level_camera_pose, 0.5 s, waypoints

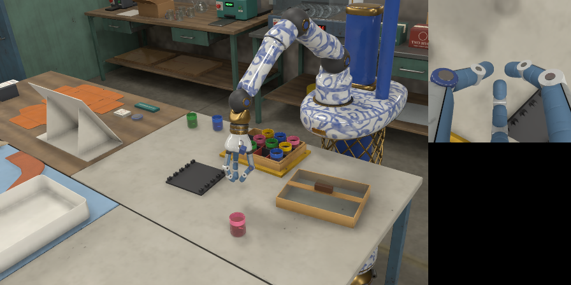R 13 777 1195, -11 96 -26, -91 1 41, 17, tips 0 -17 146, 14 8 146, -14 8 146. Base. Camera 887, -4 47 88, 100 8 0
R503694549489596474409501541017t500500500i500500500m500500500 B500500500

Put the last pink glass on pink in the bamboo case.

R495698515483591462409501541020t500499500i502501501m499501500
